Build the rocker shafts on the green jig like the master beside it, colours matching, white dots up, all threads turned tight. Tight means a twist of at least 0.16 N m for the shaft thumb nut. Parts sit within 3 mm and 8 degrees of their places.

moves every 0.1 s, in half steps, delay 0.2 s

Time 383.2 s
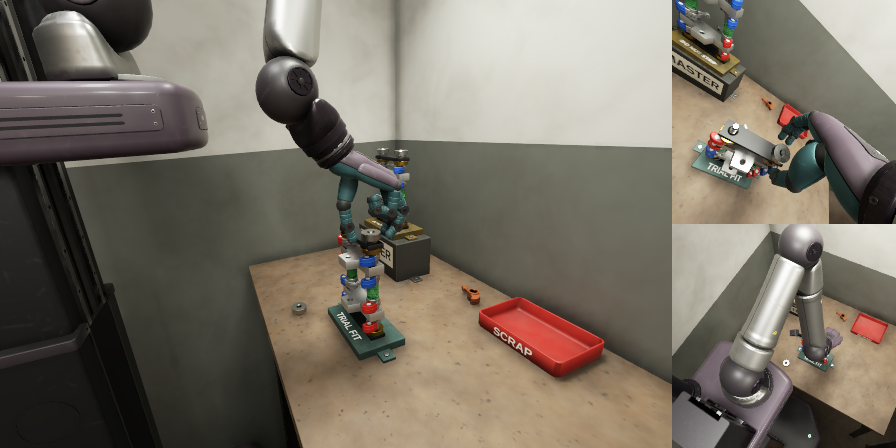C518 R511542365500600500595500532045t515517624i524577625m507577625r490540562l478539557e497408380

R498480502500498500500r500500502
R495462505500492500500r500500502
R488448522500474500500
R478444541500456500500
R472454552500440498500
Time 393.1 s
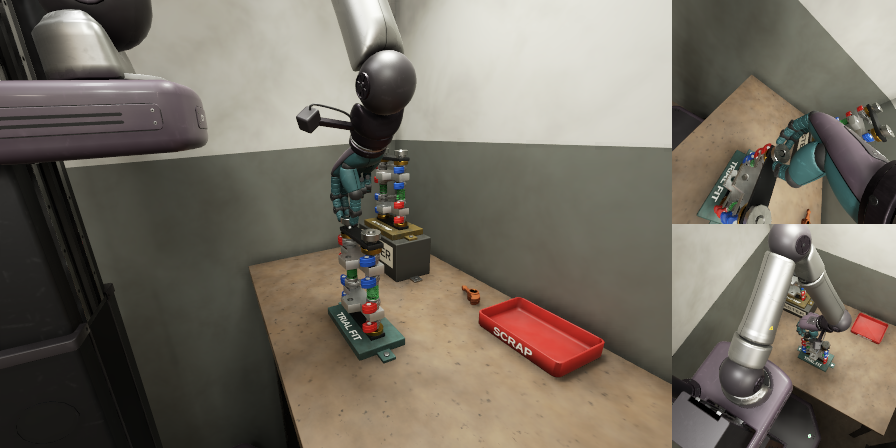C518 R504541384500600500473500596024t514527624i524566625m506567625r490543555l478542551e495410388

R500498498500626498500
R500500498500626498500e488490512
R501500496498622500500
R499500496498606500500
R499498494498584500500
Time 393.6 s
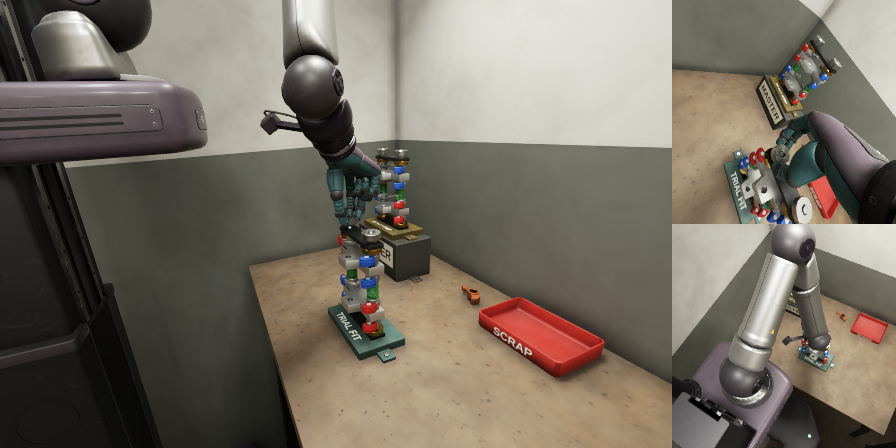C518 R504541384500600501556500583024t515527624i524565625m507566625r490543555l478542551e494406383

R499498494498554498500
hold
hold
R499500496500504500500
hold
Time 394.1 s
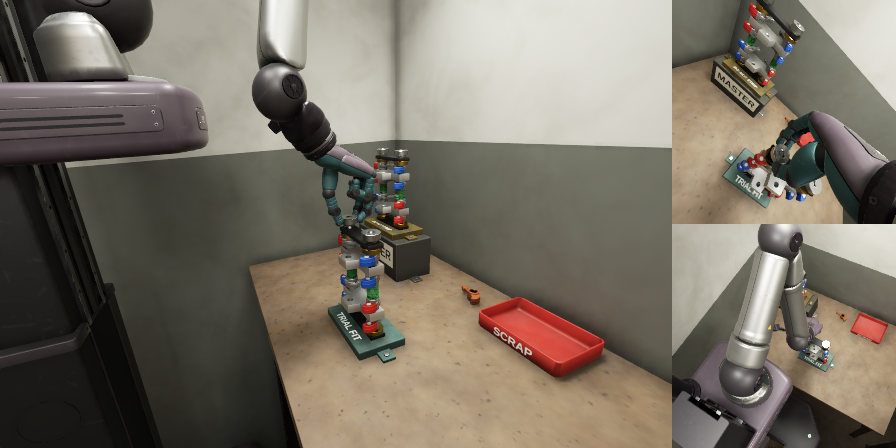C518 R504541384500600500587500549024t515527624i524566625m507566625r490543555l478542551e491406389

hold
R500500498500496500500t501514496i499494498m500494498
R500500498500490500500t500505499i500498499m500498499
R500500498500470500500t500499500i500501500m500501500
R500500500500448500500t500497500i500503500m500503500
R500500500500418500500t499496500i500504500m500504500e517502460
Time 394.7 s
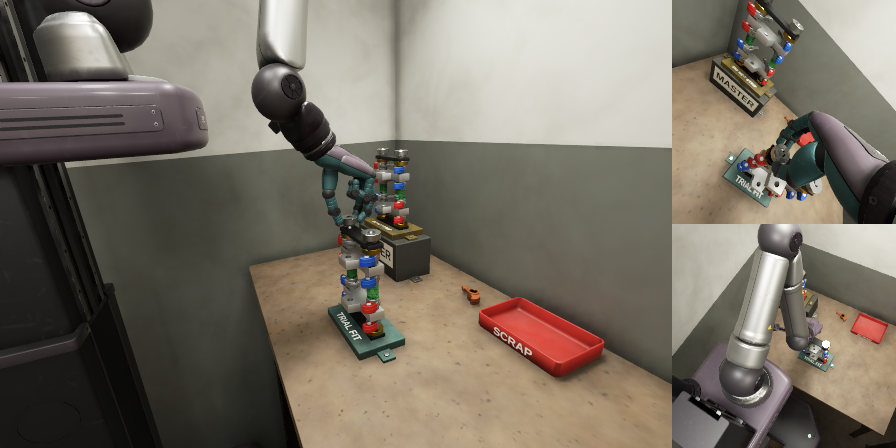C518 R504541384500600500587500549025t515527624i524566625m507567625r490543555l478542551e491406390

R500500500502392500500
R499500496500374500500e517508471
R497500493500362500500
R495500493500356500500
R495498493500352500500
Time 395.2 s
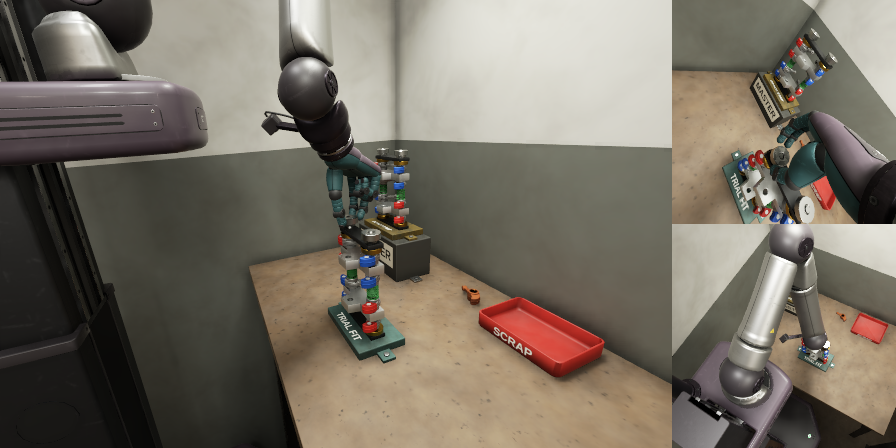C518 R504541385500600500548500588035t515521624i524571625m507571625r490543555l478542551e494406383

R495498493500350502500
R497500493498352502500
R499500494498352502500t500501500i500501500m500501500r500499501l500500501
R499500494498352502500r500498504l501498503
R499498496500352500500l500499503
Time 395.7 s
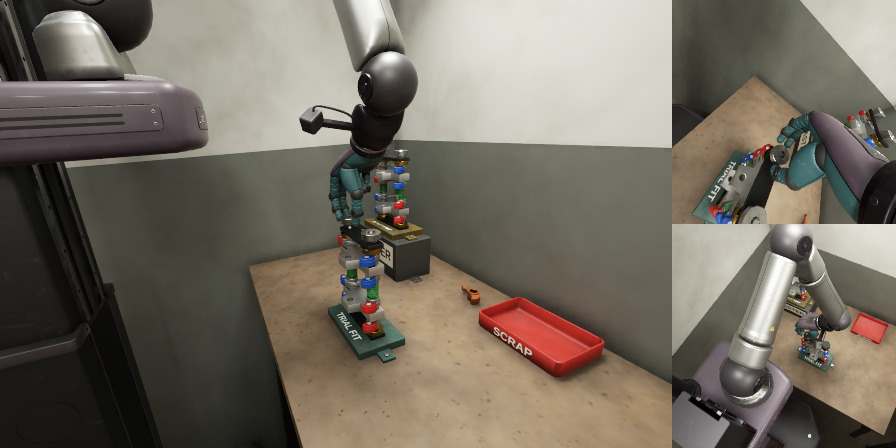C518 R504541385501600501452500588034t515522624i524571625m507571625r490543555l478542551e495410388

R498498498500354502500r500498506l501498505
R500498500500370502500r500499504e453522591
R500498500498394500500t500499500l500500503e446526596
R500498500498430500500r500500502l500500502
R500498500500462500500r500500502
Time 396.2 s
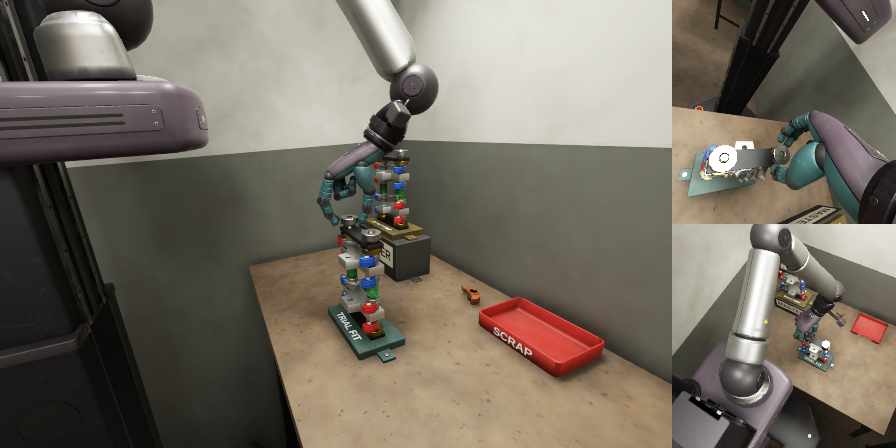C518 R504541384500600501400500507035t515522624i524572625m507572625r490541562l478539556e490415403

Rr500500502
Rr500500502l501500501
hold
hold
R499500496500504500500t500504500i500496500m500495500r500500501
